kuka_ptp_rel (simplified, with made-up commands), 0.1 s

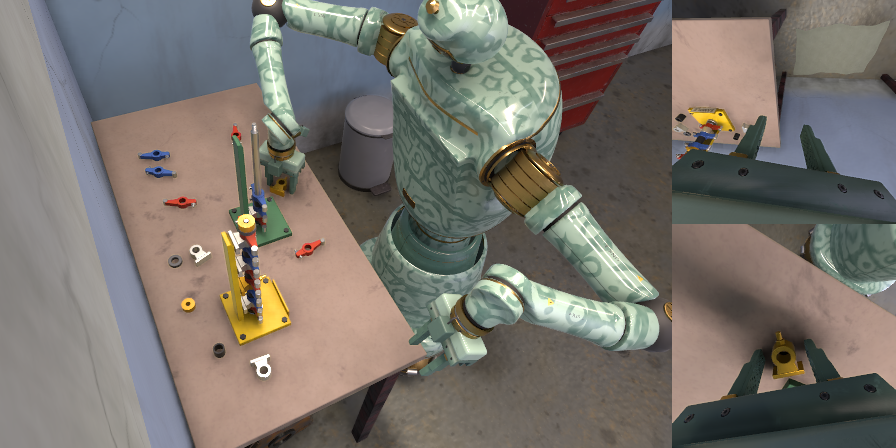R joints 111 45 -124 123 96 -73 59, 428 -200 12, 1 1 -100, -66 76 0, 56. L joints 142 108 -116 138 110 -97 50, 403 403 178, 41 -8 -91, 21 98 1, 48. Torso joints 193. Base. Camera 759 621 1018, -32 -51 -80, -90 44 8

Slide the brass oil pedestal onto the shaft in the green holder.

R: PTP_REL {A1 -0.02, A2 1.19, A3 0.24, A4 1.19, A5 -1.81, A6 0.65, A7 0.39}
R: GRIP(56.0)
L: PTP_REL {A1 0.00, A2 0.06, A3 0.07, A4 0.08, A5 0.05, A6 -0.07, A7 0.04}
